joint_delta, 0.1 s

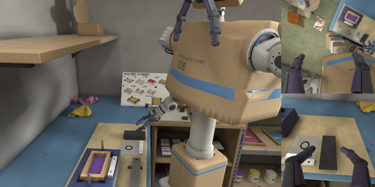R joints -55 17 -22 111 43 -9 113, 138 -352 88, 70 -31 -64, -40 -92 0, 69, tips 0 -43 146, 0 42 146. L joints 165 16 -106 104 -83 71 -99, 219 177 624, 0 0 -100, 0 -100 0, 126, tips 0 75 146, 0 -74 147. Torso joints 697. Base. Camera 531 573 644, -38 -87 -33, -92 39 2

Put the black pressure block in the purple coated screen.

R528492506459489504517501t500500500i500500500 B500500500
